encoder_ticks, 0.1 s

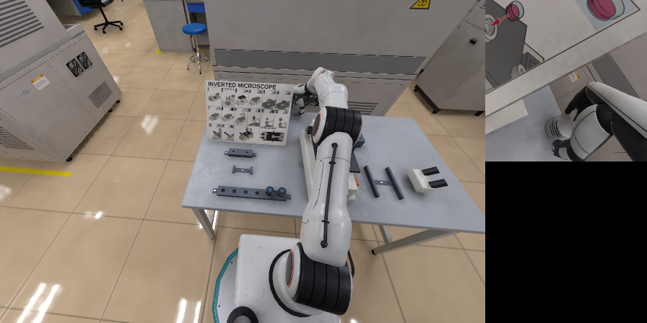R joints 9 58 49 12 45 -68, 910 -74 775, 10 -18 -98, 87 49 0, 44, tips 21 21 177, 21 112 178, 9 62 105, -14 57 94, -31 55 84. Torso joints 377. Base. Camera 16 162 1435, 59 5 -80, 9 -100 0
2149,2708,2609,2180,2556,1274,44,21,21,177,21,112,178,9,62,105,-14,57,94,-31,55,84,377,0,0,2048

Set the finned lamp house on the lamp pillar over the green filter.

2148,2706,2615,2179,2550,1277,45,21,22,177,21,111,178,9,62,105,-14,57,93,-30,56,84,377,0,0,2048
